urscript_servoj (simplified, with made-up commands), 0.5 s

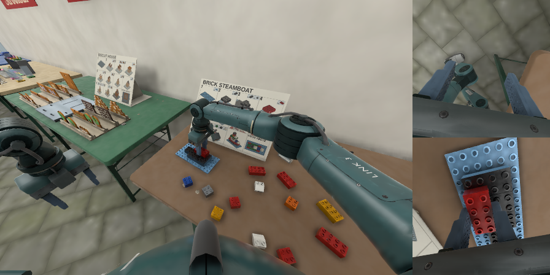R joints 83 0 -92 52 85 -83 -1, 554 20 815, 1 1 -100, -81 59 -1, 31. L joints 104 90 -106 129 -91 89 -82, 316 366 882, 0 0 -100, 85 -52 0, 73. Torso joints 320. Base. Head 0 40. Camera 112 0 1258, 77 0 -64, 0 -100 0
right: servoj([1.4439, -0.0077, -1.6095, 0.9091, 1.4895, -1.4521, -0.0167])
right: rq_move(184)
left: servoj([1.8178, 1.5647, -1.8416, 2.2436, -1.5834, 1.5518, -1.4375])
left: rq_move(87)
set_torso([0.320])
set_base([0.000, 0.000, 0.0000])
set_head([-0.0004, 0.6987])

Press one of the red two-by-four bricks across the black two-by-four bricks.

right: servoj([1.4222, -0.0198, -1.6163, 0.8801, 1.4824, -1.4367, -0.0316])
right: rq_move(207)
left: servoj([1.8184, 1.5578, -1.8411, 2.2348, -1.5789, 1.5537, -1.4397])
set_torso([0.319])
set_base([0.000, 0.000, 0.0002])
